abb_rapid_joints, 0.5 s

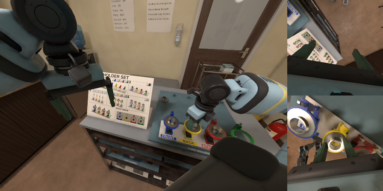R joints 77 88 -47 138 90 -96 -132, 326 -377 987, 5 -5 -100, 4 -100 5, 46. L joints 123 9 -66 91 100 -115 86, 432 5 1161, 0 0 -100, 0 100 0, 110. Torso joints 433. Base. Camera 177 -40 1359, 72 -37 -59, -45 -89 0
T_ROB_R: MoveAbsJ [77.4,87.5,-47.0,138.4,89.9,-95.8,-132.3], vmax, fine, tool0;
T_ROB_R: g_MoveTo 45.9;
T_ROB_L: MoveAbsJ [123.1,9.2,-66.0,90.7,100.5,-115.0,85.9], vmax, fine, tool0;
T_ROB_L: g_MoveTo 110.0;
Set_torso [433.1];
Set_base [0.0,0.0,0.0];

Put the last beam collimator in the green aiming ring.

T_ROB_R: MoveAbsJ [80.1,86.1,-44.2,137.0,93.3,-100.1,-132.2], vmax, fine, tool0;
T_ROB_R: g_MoveTo 48.8;
